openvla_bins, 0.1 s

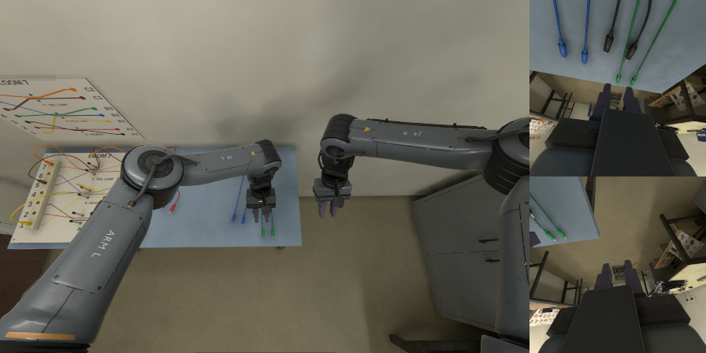R 194 110 687, 4 78 63, 100 -7 3, 26. L -11 148 788, 1 79 62, 100 -3 1, 26. Base. Head 0 69. Camera 861, 0 -36 -93

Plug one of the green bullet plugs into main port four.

128 128 128 128 128 128 69 129 129 133 128 128 128 69 128 128 128 128 128
